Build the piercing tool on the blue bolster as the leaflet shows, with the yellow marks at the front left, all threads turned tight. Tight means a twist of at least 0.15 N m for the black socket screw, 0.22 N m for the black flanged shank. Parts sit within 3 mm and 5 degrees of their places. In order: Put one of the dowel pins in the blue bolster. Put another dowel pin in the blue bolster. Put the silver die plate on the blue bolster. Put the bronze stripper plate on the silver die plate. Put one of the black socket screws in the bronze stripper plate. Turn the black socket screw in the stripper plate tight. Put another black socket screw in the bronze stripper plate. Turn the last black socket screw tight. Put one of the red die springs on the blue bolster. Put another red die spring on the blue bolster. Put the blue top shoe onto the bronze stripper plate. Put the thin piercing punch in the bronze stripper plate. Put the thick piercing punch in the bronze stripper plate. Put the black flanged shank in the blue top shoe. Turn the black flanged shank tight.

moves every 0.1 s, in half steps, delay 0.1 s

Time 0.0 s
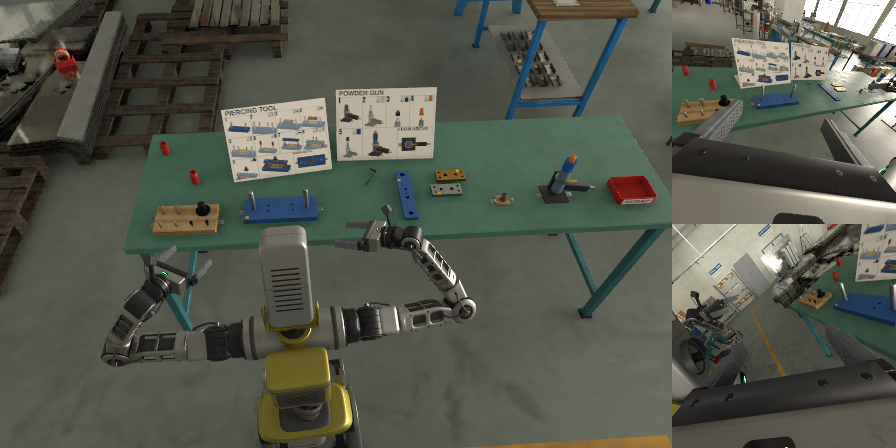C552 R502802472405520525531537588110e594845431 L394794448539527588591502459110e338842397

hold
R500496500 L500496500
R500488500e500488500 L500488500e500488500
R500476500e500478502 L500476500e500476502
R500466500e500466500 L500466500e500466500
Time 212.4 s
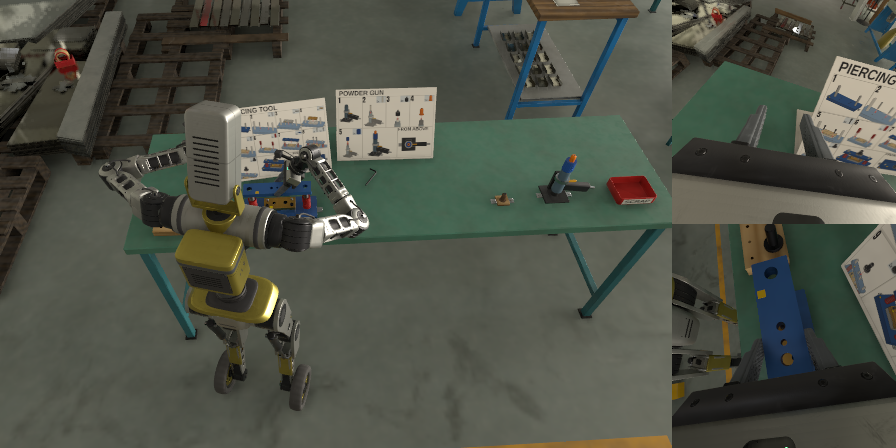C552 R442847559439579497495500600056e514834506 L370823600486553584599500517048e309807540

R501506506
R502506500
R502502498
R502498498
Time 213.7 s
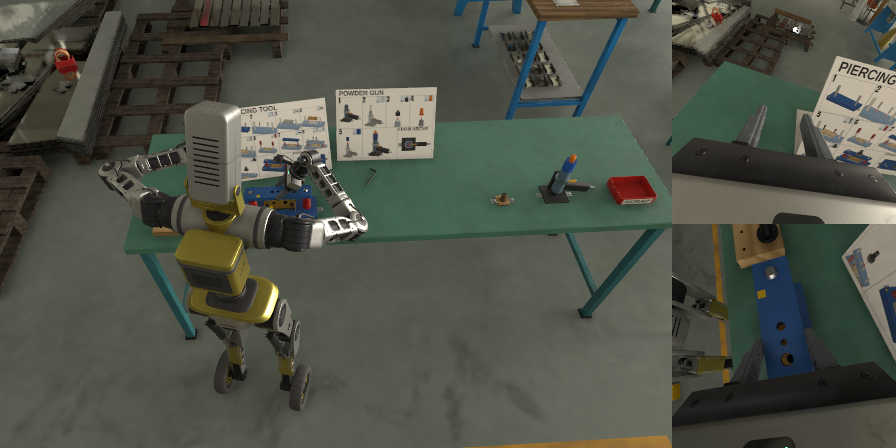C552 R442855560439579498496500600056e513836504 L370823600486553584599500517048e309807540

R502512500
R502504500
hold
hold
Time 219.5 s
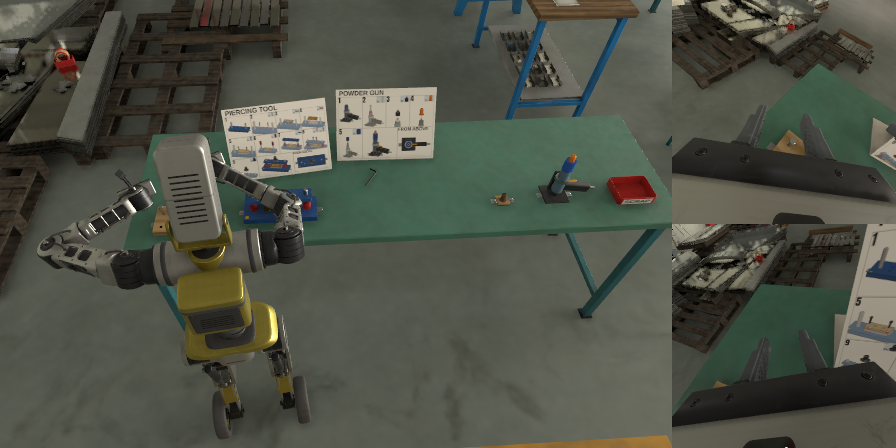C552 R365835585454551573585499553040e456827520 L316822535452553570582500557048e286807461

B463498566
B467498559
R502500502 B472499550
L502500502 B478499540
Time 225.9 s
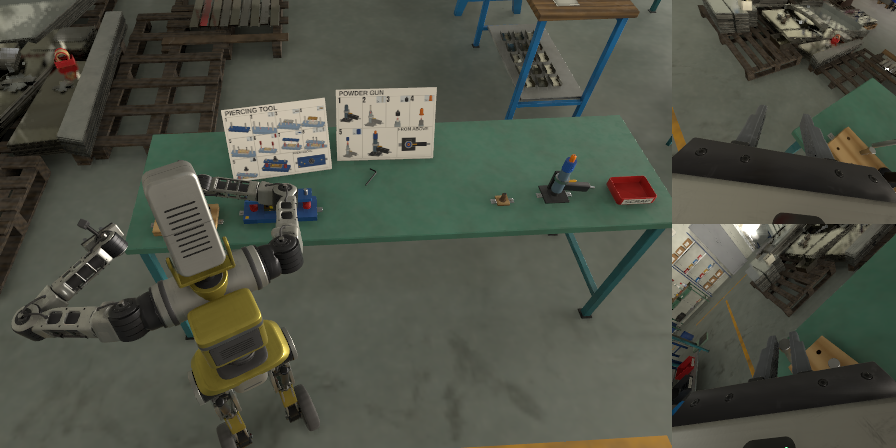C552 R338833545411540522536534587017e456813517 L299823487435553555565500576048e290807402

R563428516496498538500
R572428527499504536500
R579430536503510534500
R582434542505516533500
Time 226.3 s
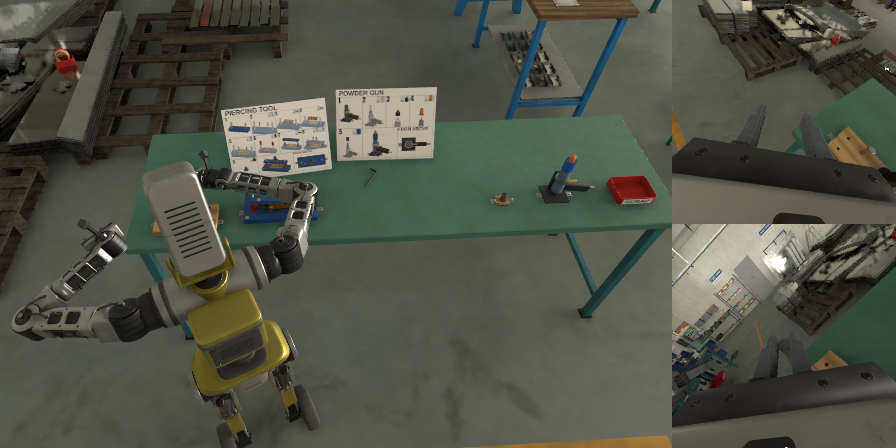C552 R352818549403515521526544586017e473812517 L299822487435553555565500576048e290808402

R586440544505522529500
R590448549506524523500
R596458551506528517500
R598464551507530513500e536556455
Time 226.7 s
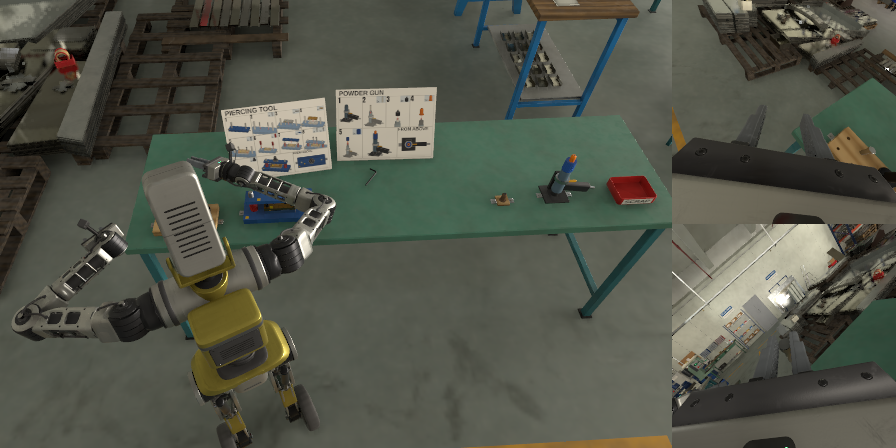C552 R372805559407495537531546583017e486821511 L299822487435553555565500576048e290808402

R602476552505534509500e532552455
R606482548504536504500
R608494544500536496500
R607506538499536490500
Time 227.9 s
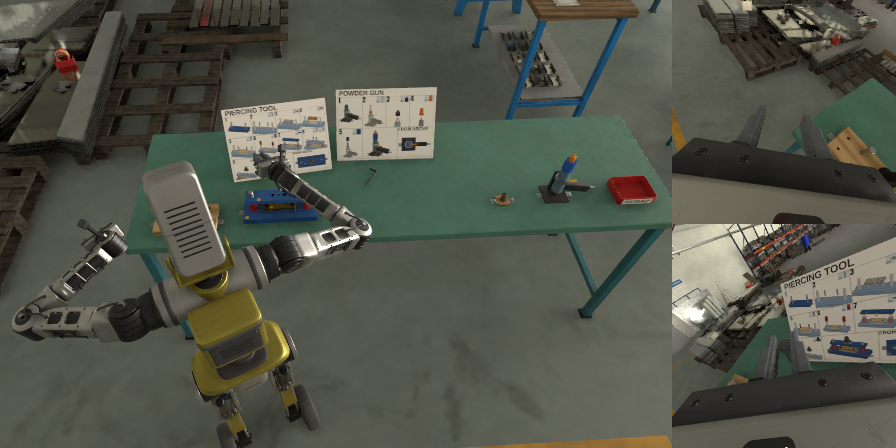C552 R428815571444524579582521552017e515824488 L299822487435553555565500576048e290808402

R529552467487498467500e535438489
R525548468487496469500
R521538472490496473500
R516532479492496479500
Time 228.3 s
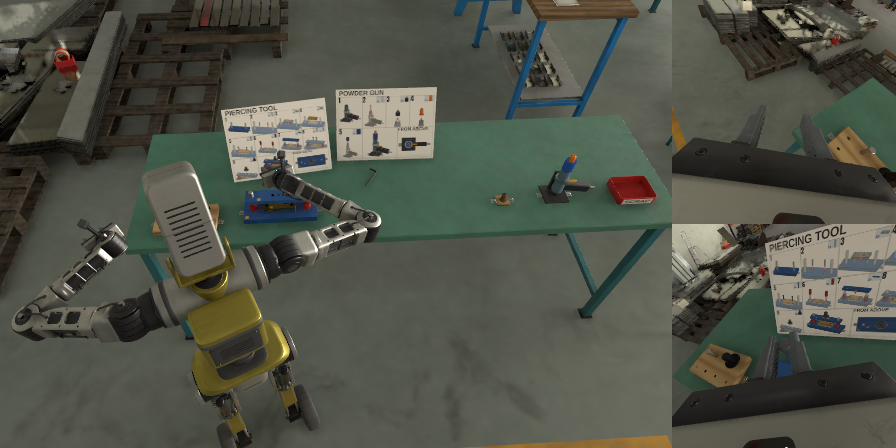C552 R435826564451544575585506553017e522811485 L299823487435553555565500576048e290808402

R509538487493498487500
R505546490497498494500
R502540496
R502526498500500498500
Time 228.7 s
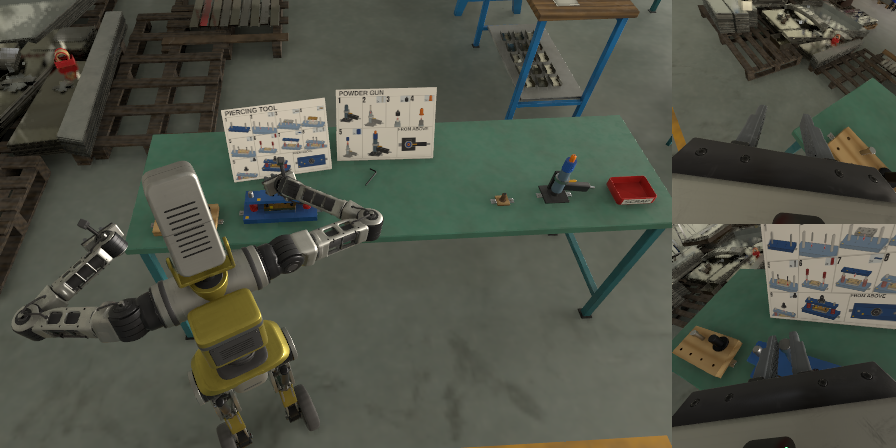C552 R436835561453551572584500554017e524808484 L299822487435553555565500576048e290808402

R500514500
hold
R500500500
hold
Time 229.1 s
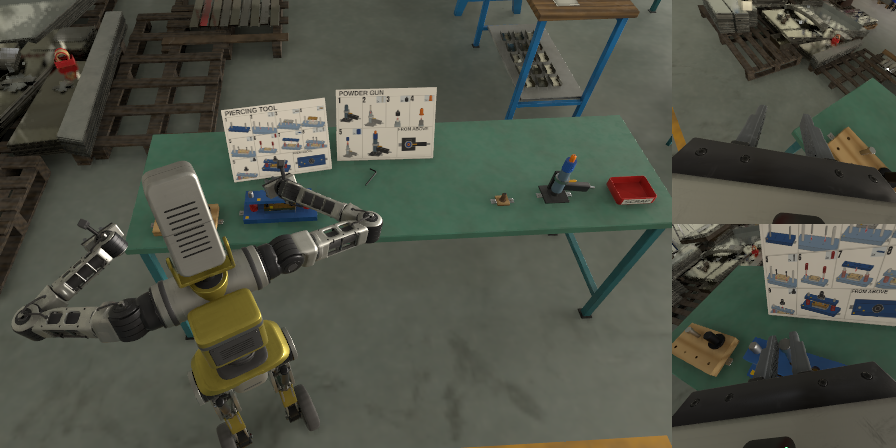C552 R436837561454551572584500554017e524810484 L299822487435553555565500576048e290808402

hold
R500508500
R500516498
R500518498
R500514500500500502500
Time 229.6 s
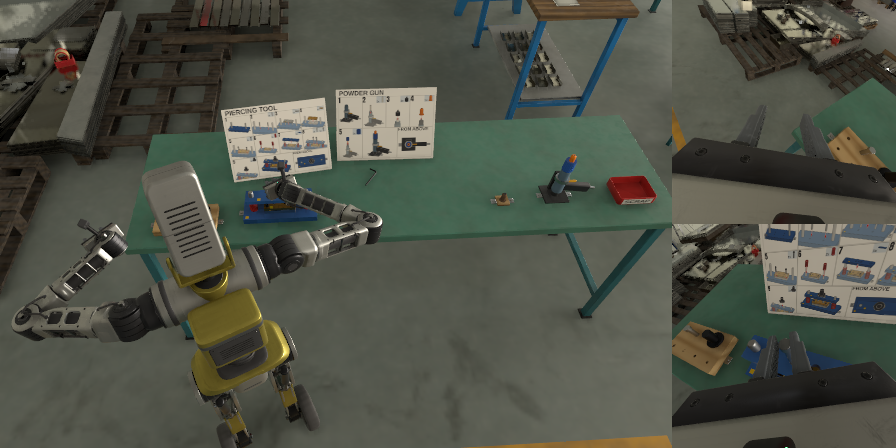C552 R436840561454551572584500554017e524811483 L299822487435553555565500576048e290808402

R500512500
R500508500
hold
hold
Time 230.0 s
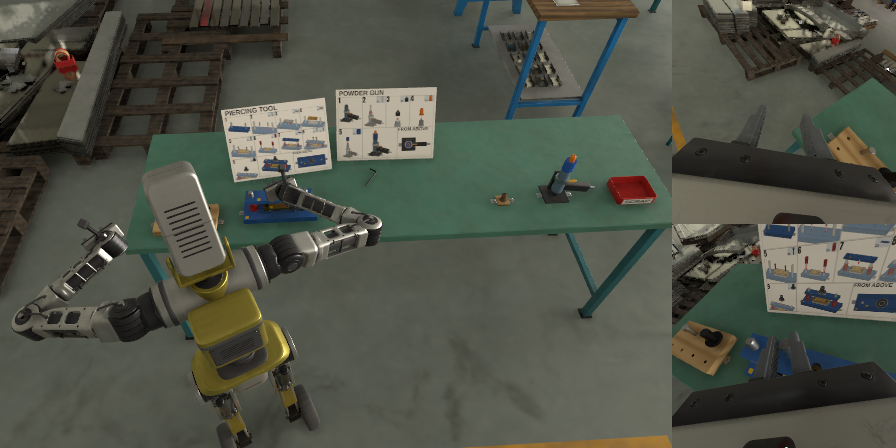C552 R436842561453551572584500554017e523813483 L299822487435553555565500576048e290808402

hold
R500512500
R500524500
R500532500
R500534500
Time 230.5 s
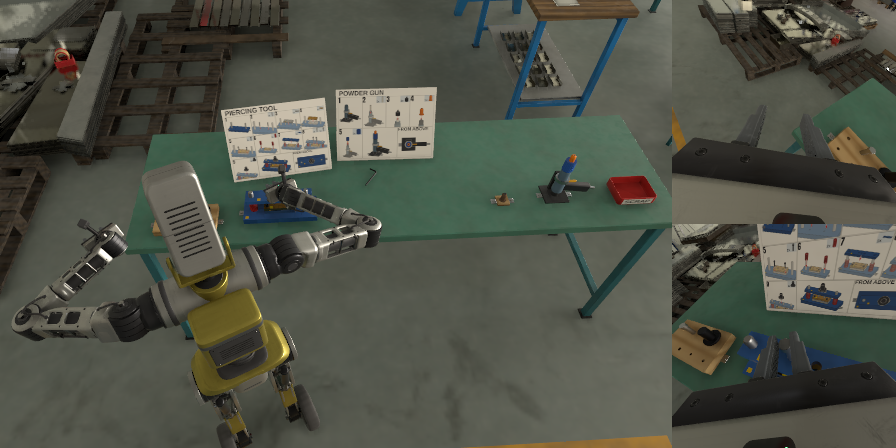C552 R436844561453551572584500554017e523815482 L299822487435553555565500576048e290808402

R500536498
R500534498e492518495
R500530498e494512497
R498520498
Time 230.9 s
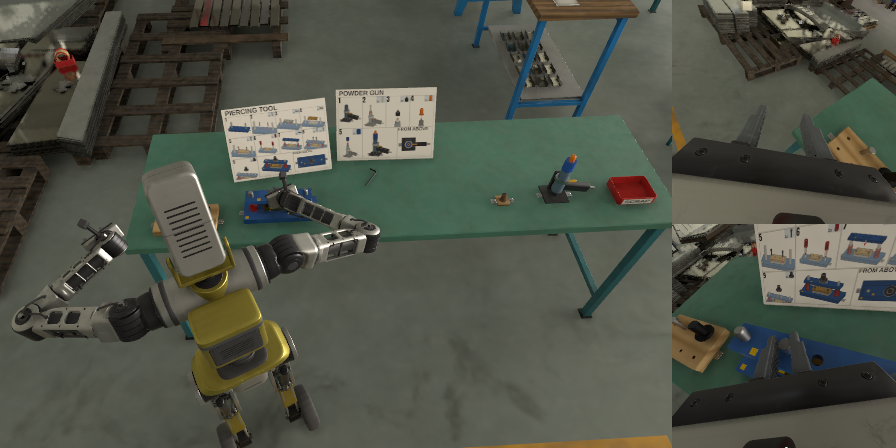C552 R437852561453551573584500554017e522820481 L299822487435553555565500576048e290807402

R498510498
R500504498
R500502498498500500500
hold
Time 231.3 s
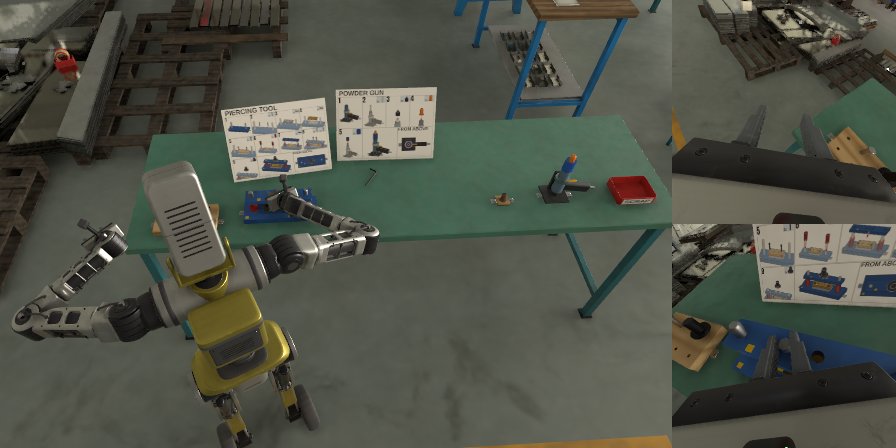C552 R437855561453550573584500554017e521822480 L299822487435553555565500576048e290807402

hold
R498502498500500500513
R498500498
hold
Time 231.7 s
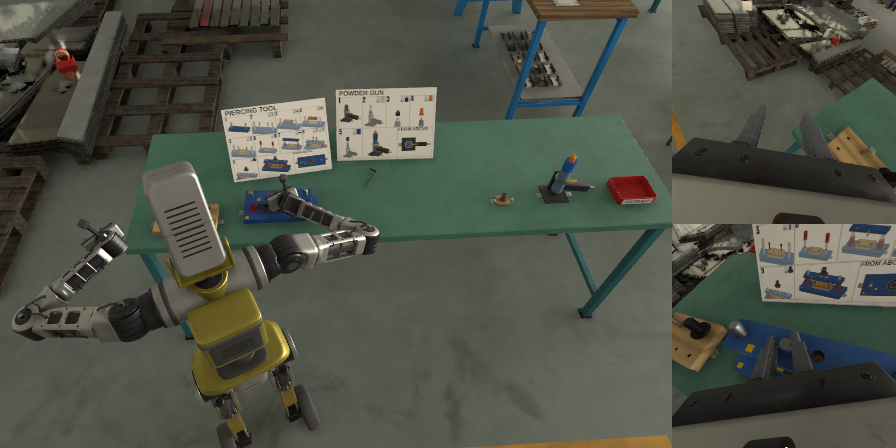C552 R436855561453551572584501554030e521822480 L299822487435553555565500576048e290808402

hold
hold
R507484493
R514470481
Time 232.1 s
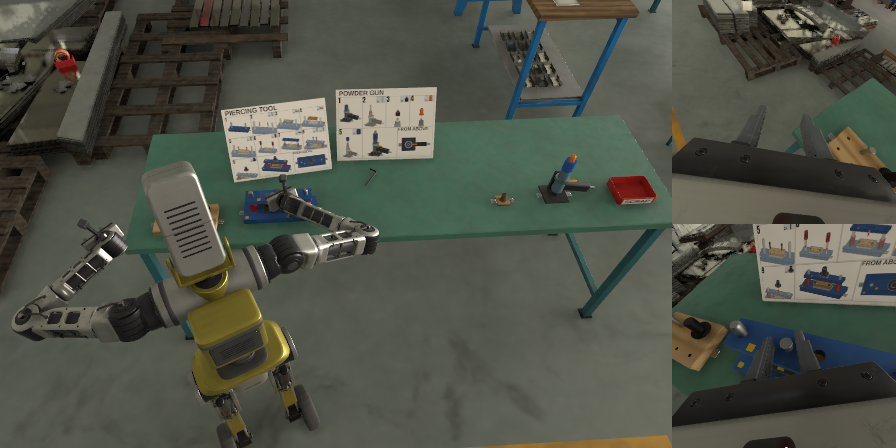C552 R436855561453551572584501554030e521822480 L299822487435553555565500576048e290808402

R517462473e523458488
R513460473e517470486
R496470482e509488495
R479482490500498498514e493508509
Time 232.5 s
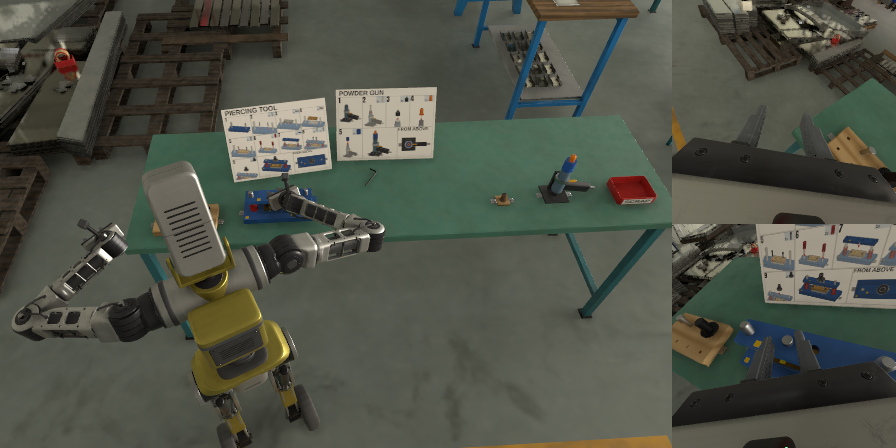C552 R439847556453551572584501554030e526814478 L299822487435553555565500576048e290808402

R454488496500496500500e470548517
R432488496500494500500e451572528
R412488494500492500500
R400488493498492500500
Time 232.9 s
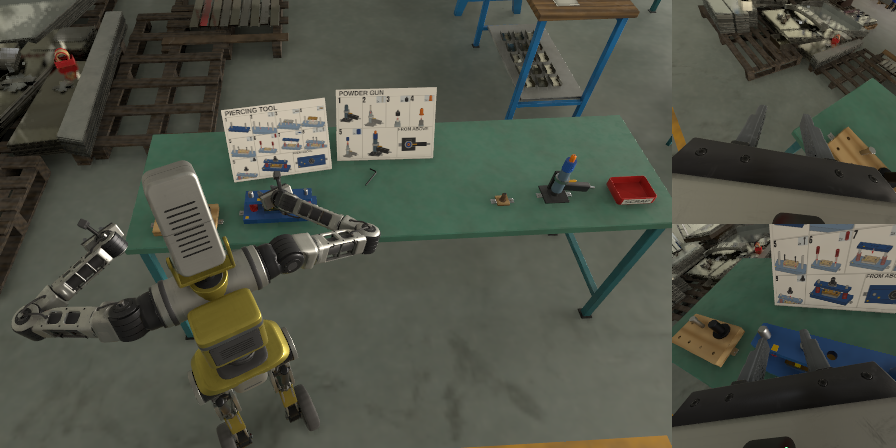C552 R430844554452551571583500556044e520823481 L299822487435553555565500576048e290807402

R392490492498490500500
R390494492500490500500e403550547
R390498492500490500500e406534543
R392502492500492500500e404528535
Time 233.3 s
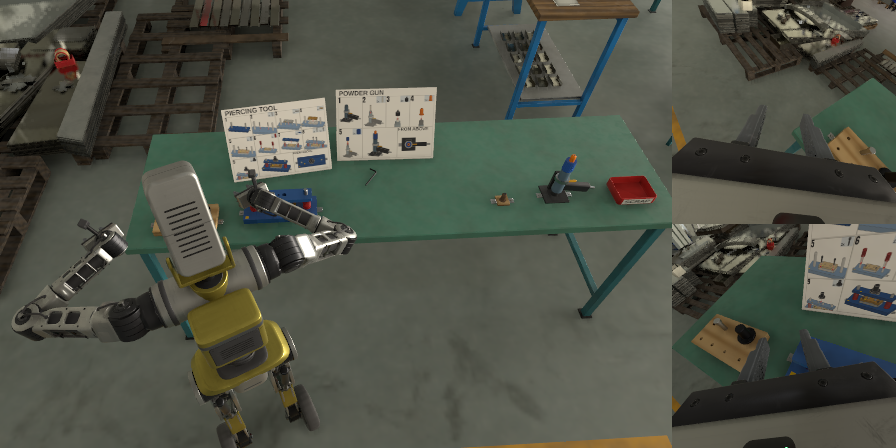C552 R407842552447552567579500561044e500837492 L299822487435553555565500576048e290808402

R392508490500492500500
R392514490500490500500
R394518492500490500500e412512518
R394522492500490500500e428482535
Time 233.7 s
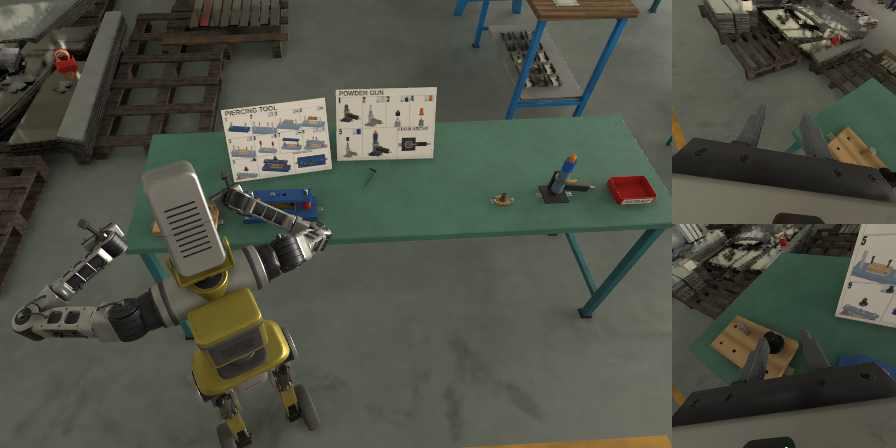C552 R383843551443552564575500567044e479842498 L299822487435553555565500576048e290807402

R398526492498492500500e441452551
R404528493498492500500e443442549
R416526494500492502500e445454533
R432524496500494502500e450470517
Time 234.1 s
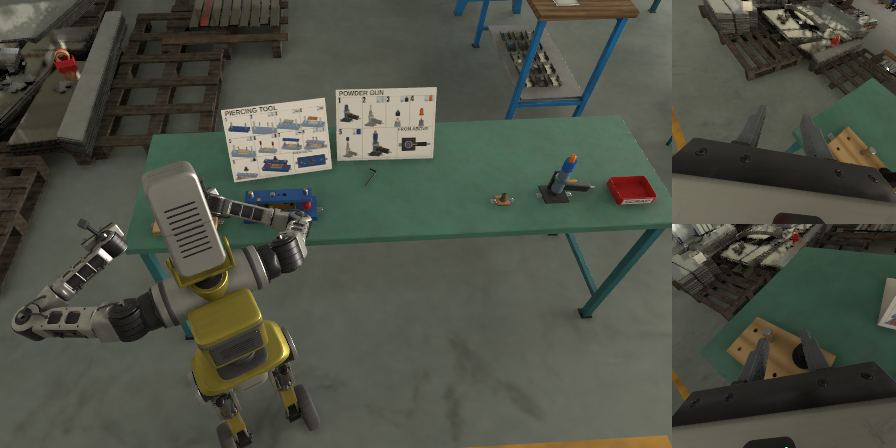C552 R361849549440553560570500571044e464835507 L299822487435553555565500576048e290808402

R448526501e459478510
R459530508498498500500e465480509
R473528512e475484508
R483522510e487488505
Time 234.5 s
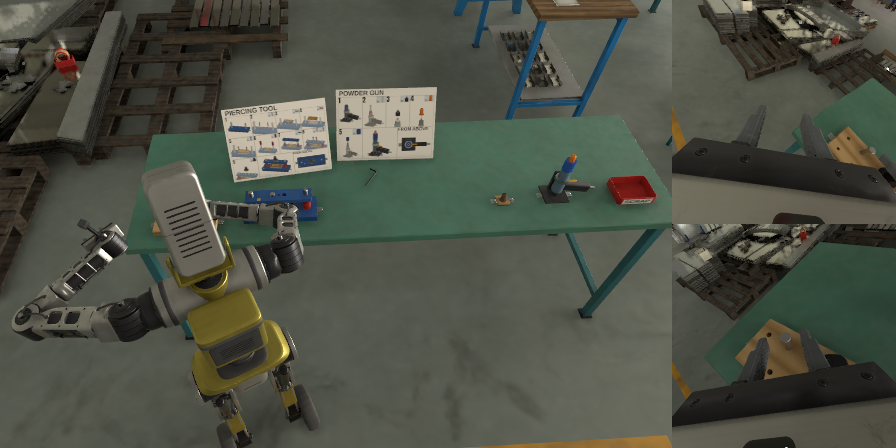C552 R348855549438553558568500573044e454829510 L299823487435553555565500576048e290807402

R493514505e494492503
R498506502
hold
hold
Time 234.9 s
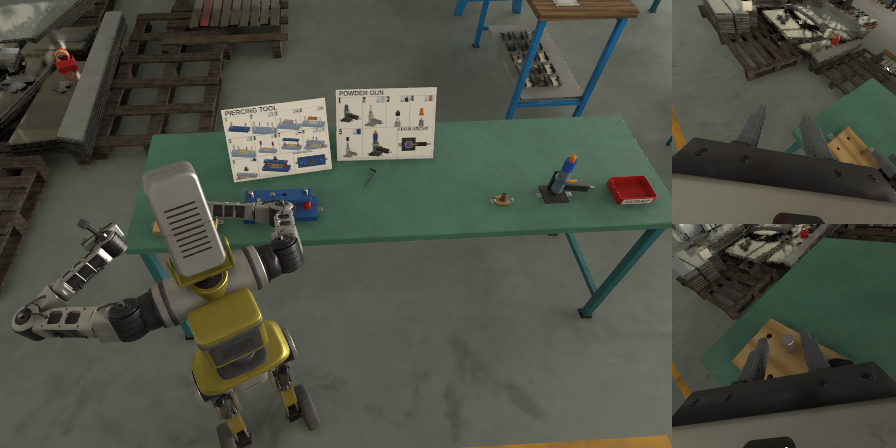C552 R346858551438553557568500574044e452828511 L299822487435553555565500576048e290808402

R496510504
R489520511500498500492e490492503
R485526515e484484504
R484524517e482484504
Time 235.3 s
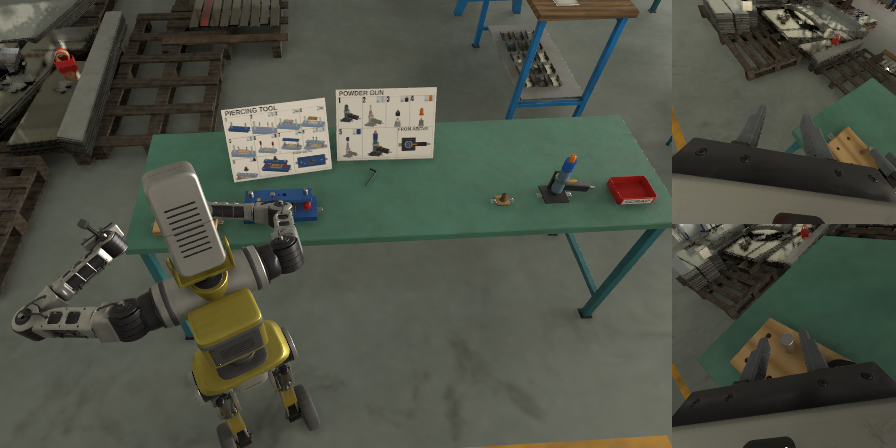C552 R345860552437553557567500574036e451827511 L299823487435553555565500576048e290808402

R487520511e482488502
R493514507e490494501
R498506504e496498500
Re498500500
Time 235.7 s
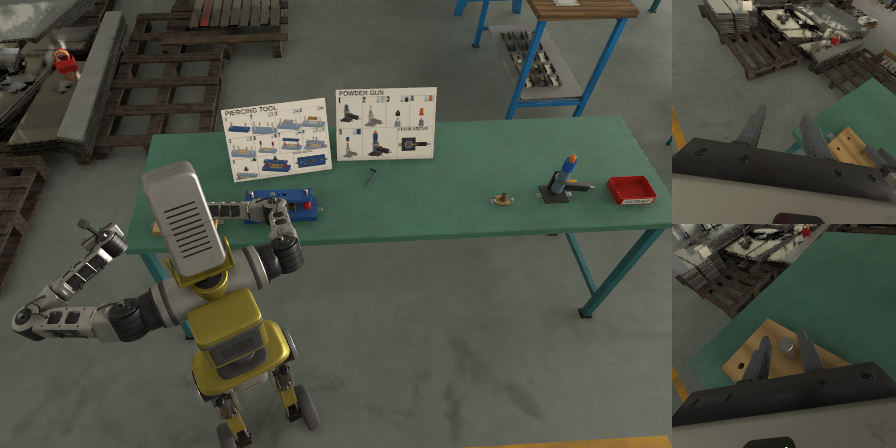C552 R342864555437553557567500574036e447825512 L299822487435553555565500576048e290808402

hold
R500500500500500500464
hold
hold
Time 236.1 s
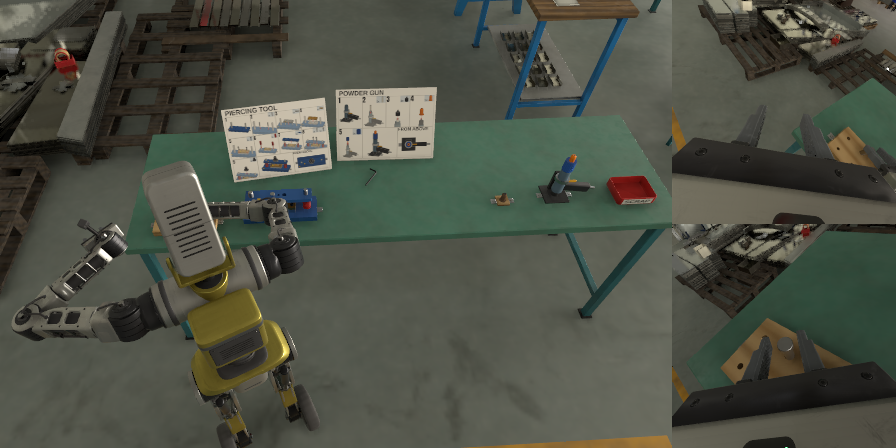C552 R342865555437553557567500574034e447825512 L299822487435553555565500576048e290808402

hold
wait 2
R500482500
R500464500
R500446500
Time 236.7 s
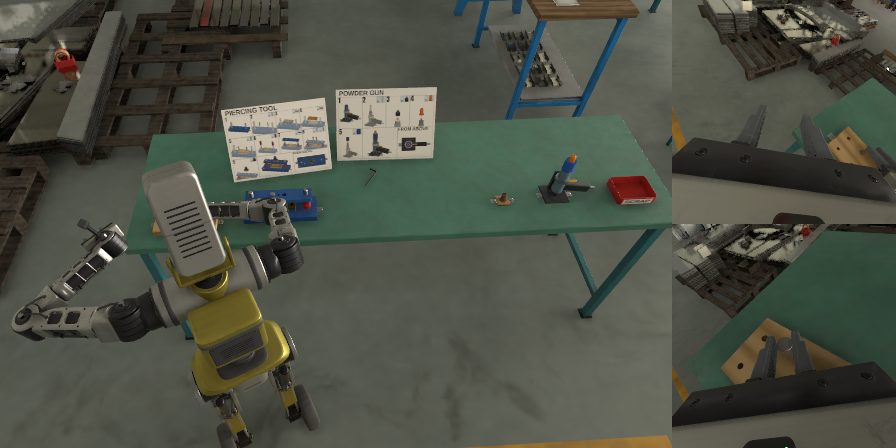C552 R342864555437553557567500574021e447824512 L299823487435553555565500576048e290808402

R500444498
R502454496498496504500
R505470490493494505500
R510482483487490511500
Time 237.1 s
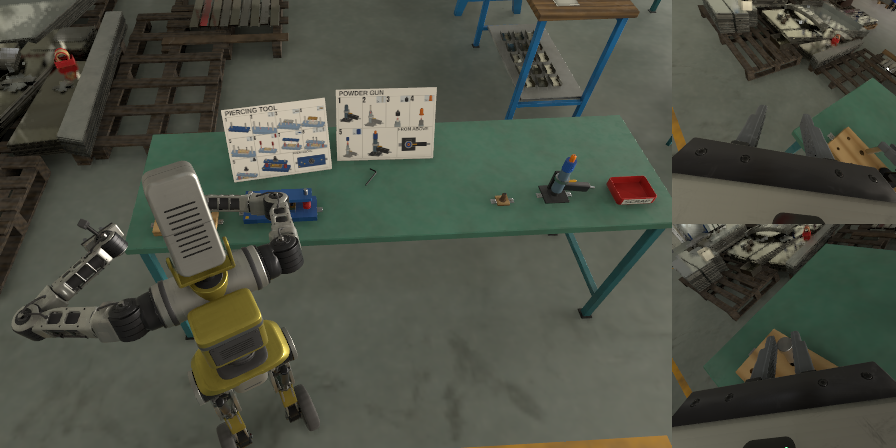C552 R342853554436553556566501575021e449819514 L299822487435553555565500576048e290808402

R514482475482486516500
R521478472480482520500e555490509
R525470472480480522500e559484510
R528462477479482526500e564484506
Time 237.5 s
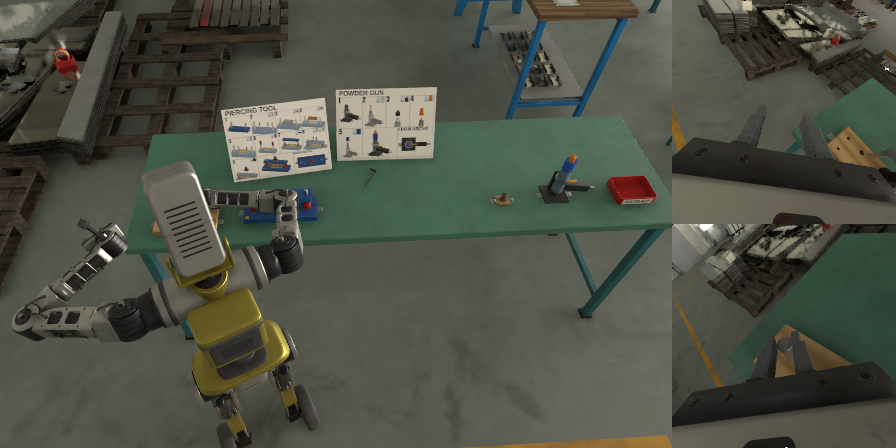C552 R345848549425551543558518580021e458818516 L299822487435553555565500576048e290807402

R534454483481486530500e566486502
R539440494487490533500
R546428504493496535500
R555422515496502538500
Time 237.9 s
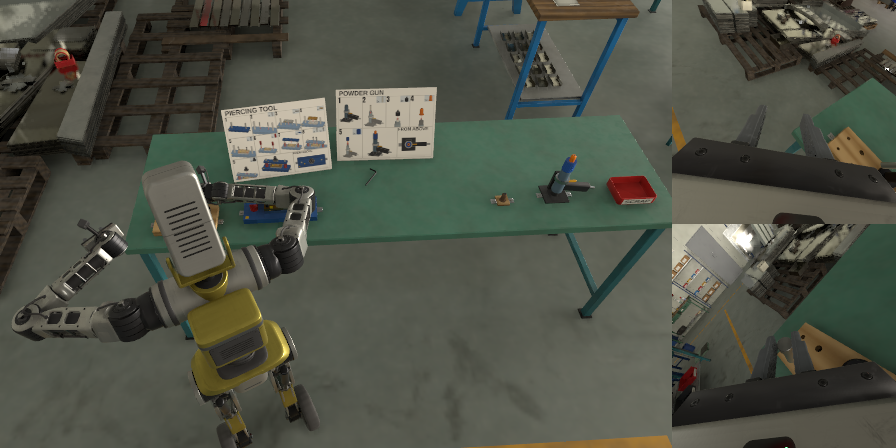C552 R352838546412538528542539582021e472815516 L299823487435553555565500576048e290808402

R564422526501508536500
R571424537505514535500
R576426543505518531500
R582432546506522527500
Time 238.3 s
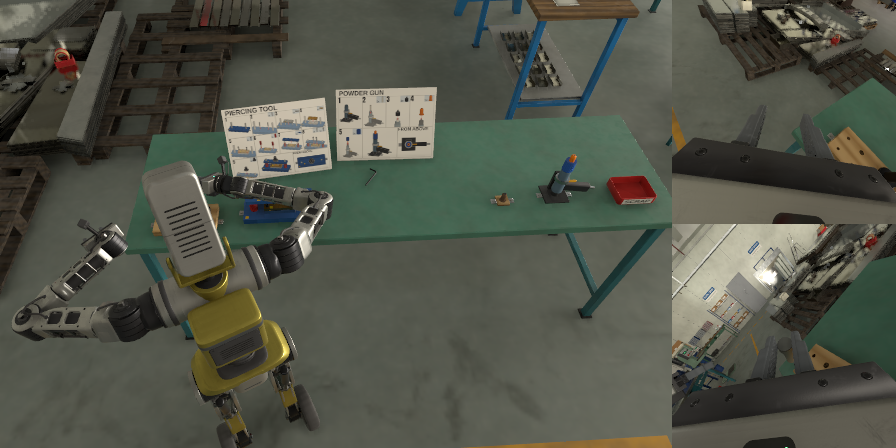C552 R366821551406513533535549580021e486819511 L299822487435553555565500576048e290807402

R586436548508526525500
R590446551508530521500e519572448
R594454551507532515500e509572447
R600464550505536511500e501566448
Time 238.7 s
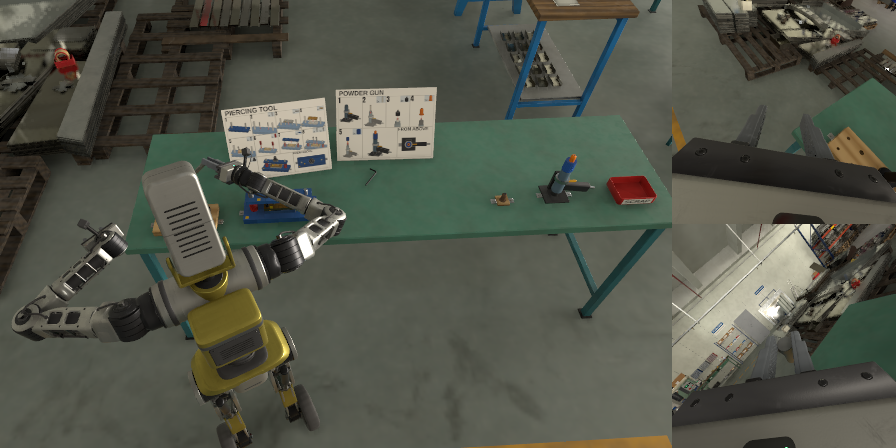C552 R385807561413494550540552576021e495829502 L299823487435553555565500576048e290808402

R604470548505538507500e493562449
R606480544504538500500e492552455
R605490540500538496500e490542461
R601502532497536490500e495530467
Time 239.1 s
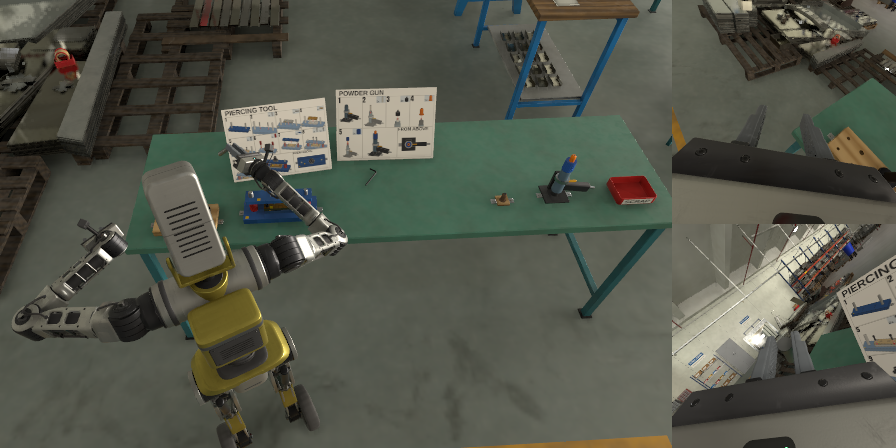C552 R408801571430489571557551565021e495841492 L299822487435553555565500576048e290808402

R596512525494534483500e508514475
R585522514490530479500e522500480
R576530507488526475500e532492483
R562538498487520473500e538484485
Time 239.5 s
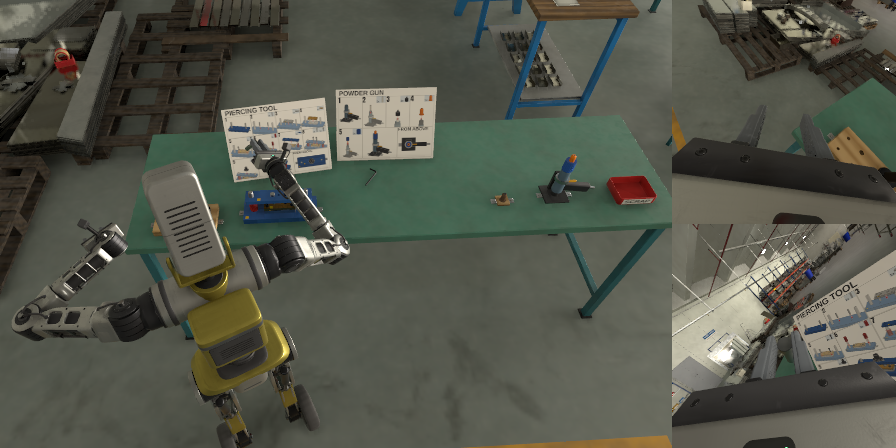C552 R429803576449499586576546546021e498844486 L299822487435553555565500576048e290807402

R551542489485514470500
R540546480483510468500
R533550473481506466500
R527550470481502466500
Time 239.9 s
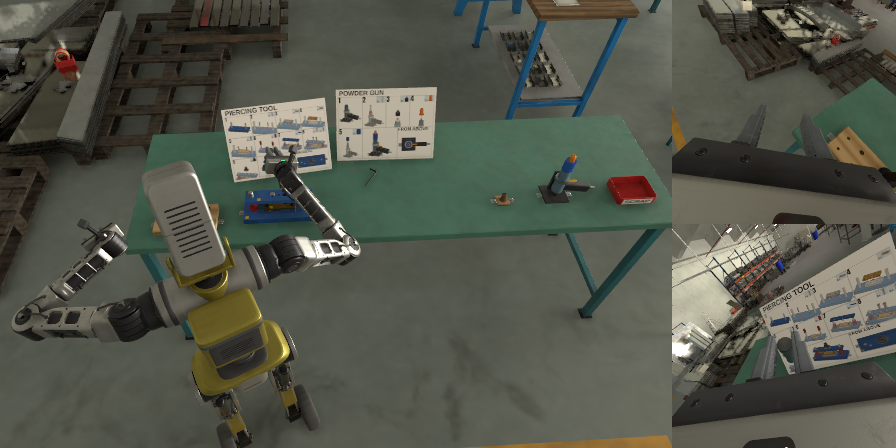C552 R441812574461519590590531532021e507840482 L299822487435553555565500576048e290807402

R521548468481498466500
R519548468481496468500
R515544469483496472500
R513536473486498477500
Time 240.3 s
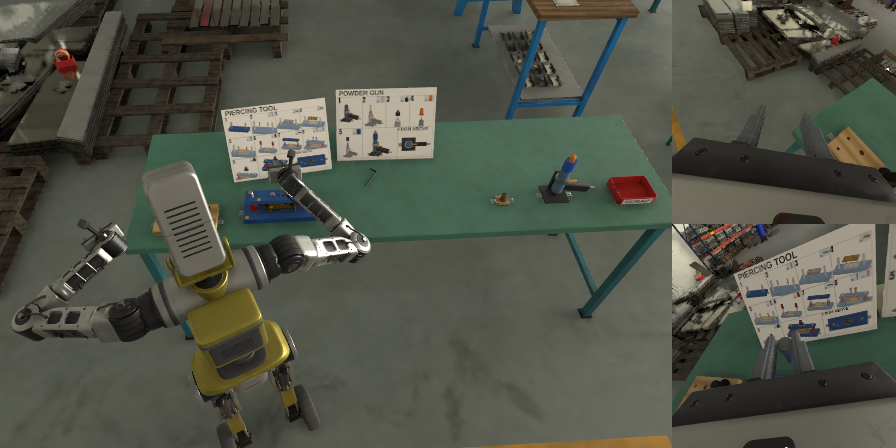C552 R446822567468540586595512529021e514833480 L299822487435553555565500576048e290807402

R508532479490498481500
R505538486493498487500e511490493
R503544492495498493500
R502538496
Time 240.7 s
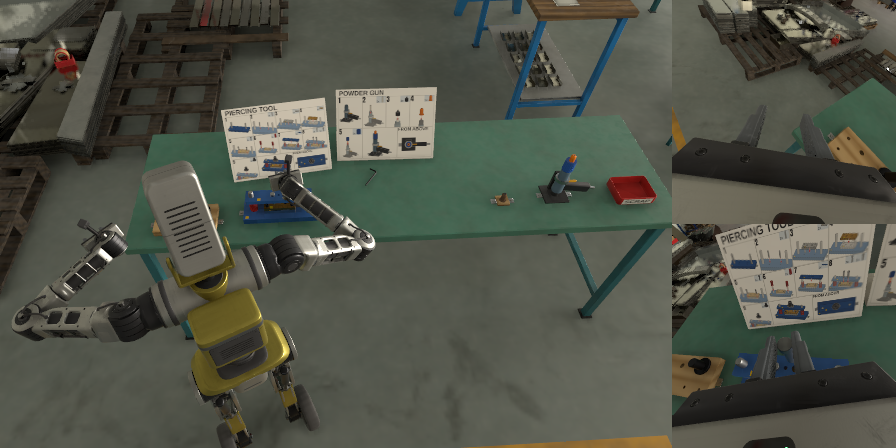C552 R448830562474551582595501530021e518829479 L299822487435553555565500576048e290807402

R500528498
R500514500
R500504500
hold
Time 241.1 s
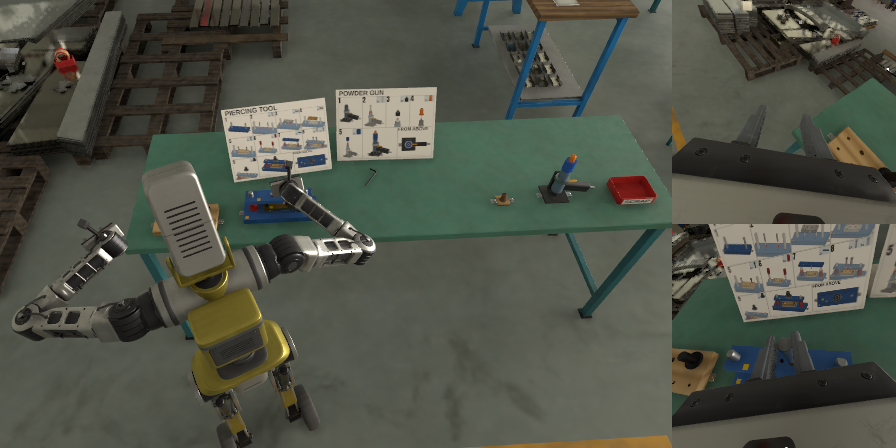C552 R448837562474553581595500531021e518831477 L299822487435553555565500576048e290807402

hold
R500508498
R498518498498500498500
R498520500
R500516500500500500500
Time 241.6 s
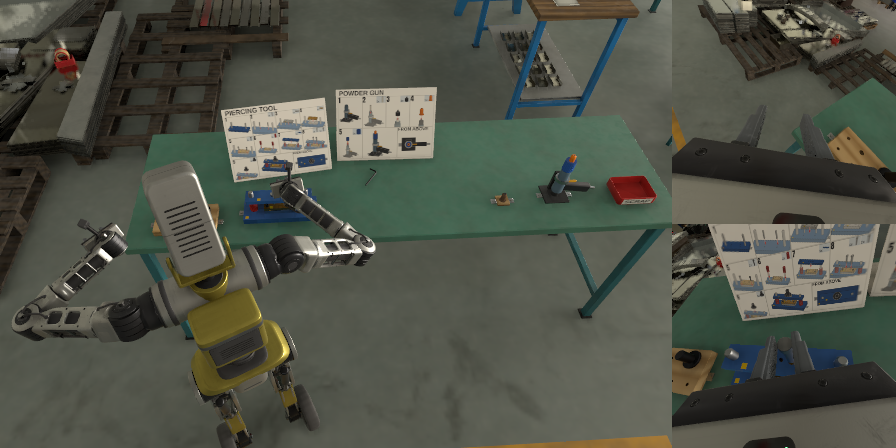C552 R448839561474553581595500531021e517832476 L299822487435553555565500576048e290807402

R500512500
R500508500
hold
hold
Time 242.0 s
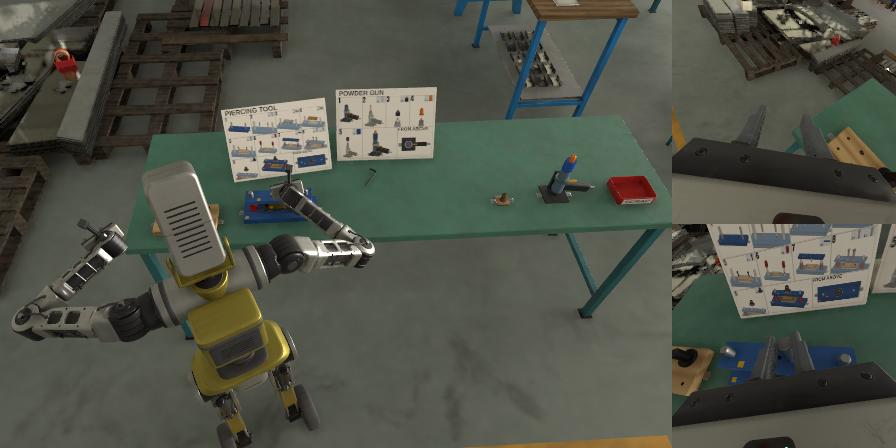C552 R448841562474553581595500531021e517833475 L299822487435553555565500576048e290807402

hold
R500512500
R500524500
R500532500
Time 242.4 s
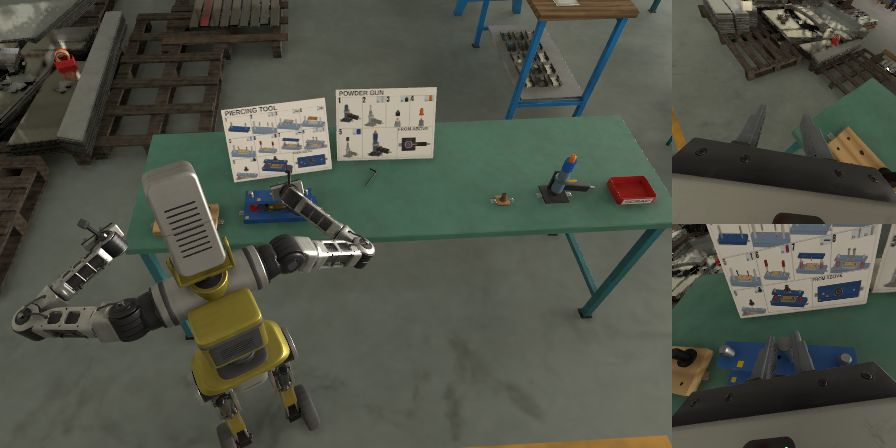C552 R448843562474553581595500531021e517834475 L299822487435553555565500576048e290807402

R500534498
R500536498
R500534500
R500528500
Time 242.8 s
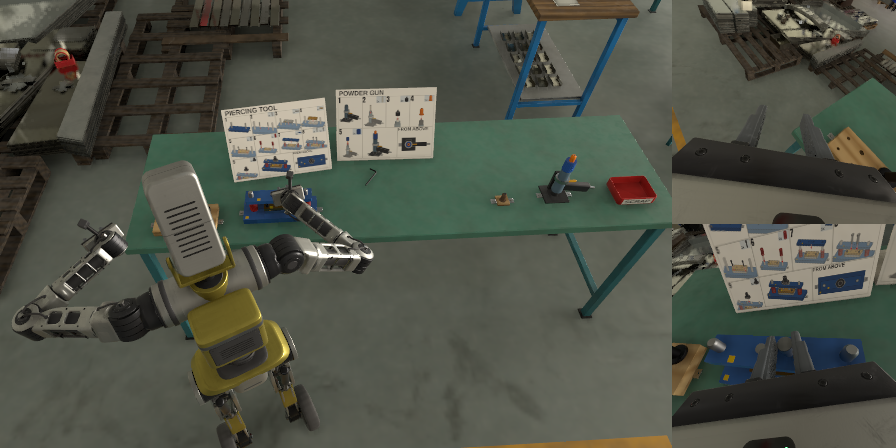C552 R448850561474553581595500531021e516837472 L299822487435553555565500576048e290807402

R500520498
R498510500
hold
hold
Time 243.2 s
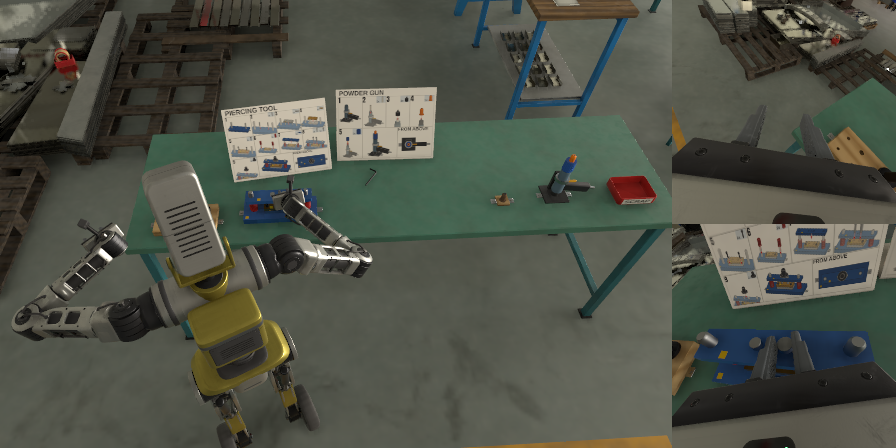C552 R448854562474553581595500531021e515839470 L299822487435553555565500576048e290807402

R500502500498500500513
R500500500
R500498500500500500500e506494505
hold
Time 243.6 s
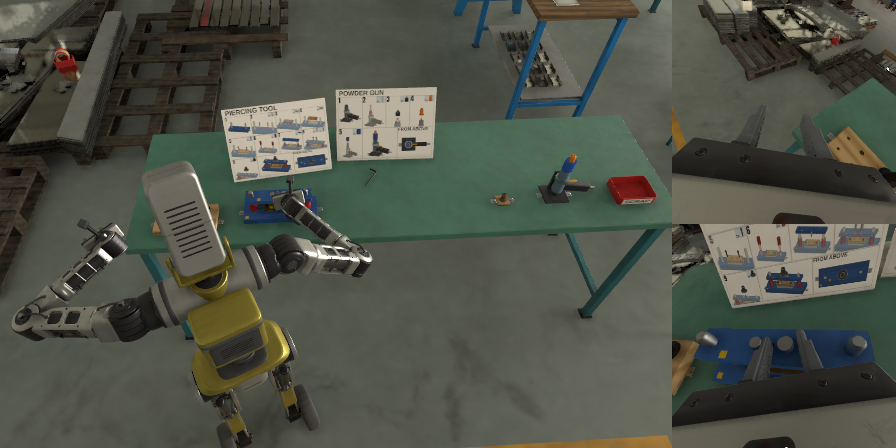C552 R448855561474554580595500531034e515839470 L299823487435553555565500576048e290807402

hold
hold
hold
R503490492
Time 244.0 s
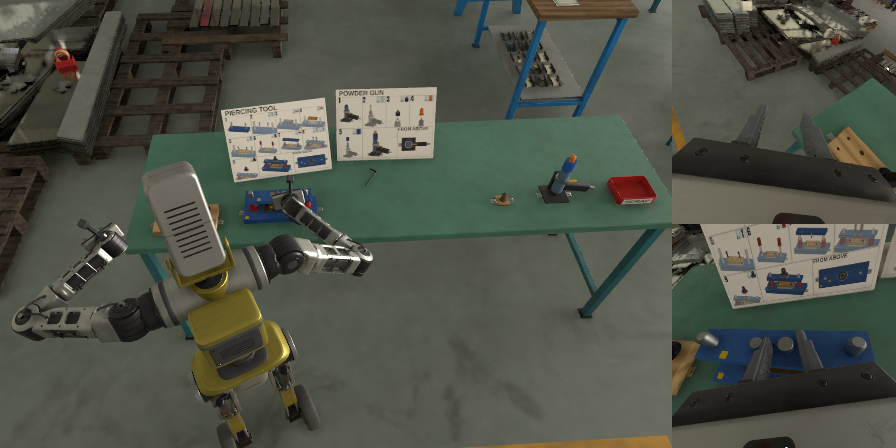C552 R448854561474553581595500531034e516838470 L299822487435553555565500576048e290808402

R505480484
R506466476
R509456471
R508454477
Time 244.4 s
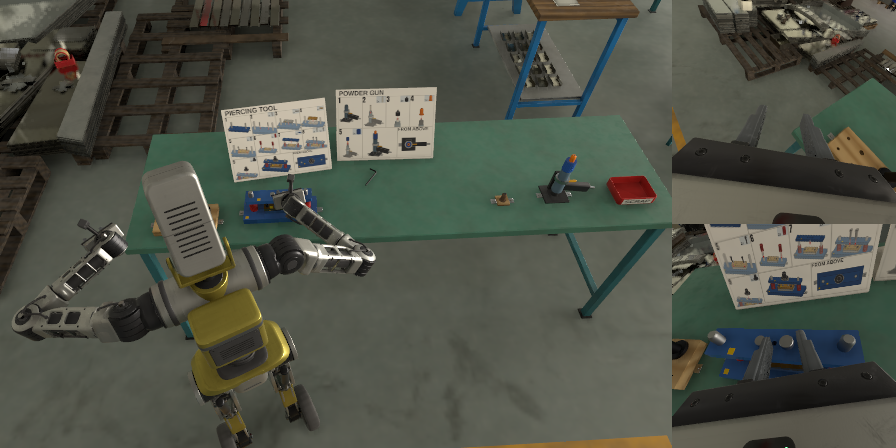C552 R449849558474553581595500531034e518836469 L299822487435553555565500576048e290808402

R505458488500500500520
R502470498
R502480500
hold
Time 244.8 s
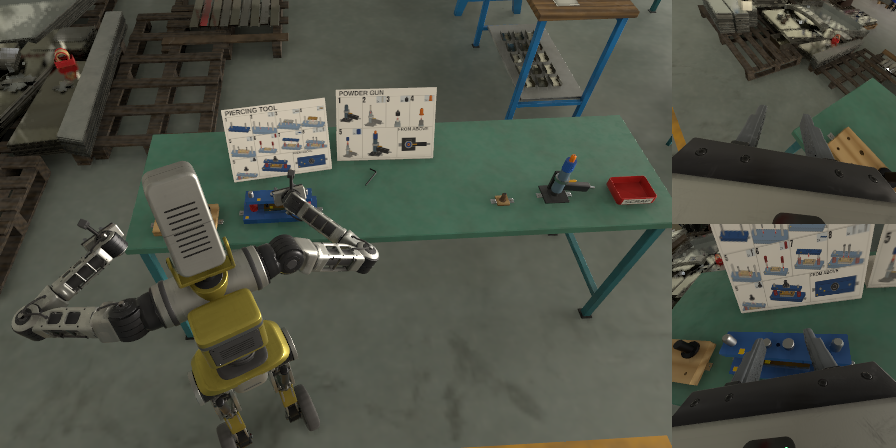C552 R450841555474553581595500531054e520833470 L299822487435553555565500576048e290808402

R500498500
hold
hold
B504500495
B515500480
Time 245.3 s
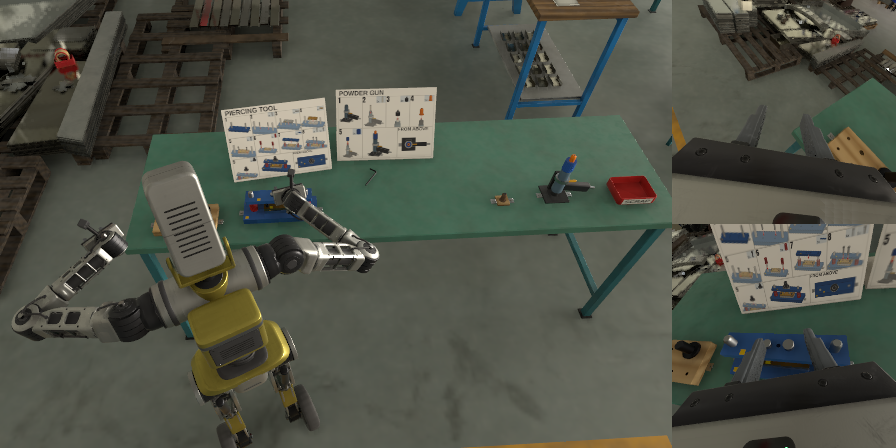C552 R450840555474553581595500531054e520832470 L299822488435553555565500576048e290808402

B528499462
R499504506 L499504508 B536498451
R502502504 L501502506 B537498450
B530499459
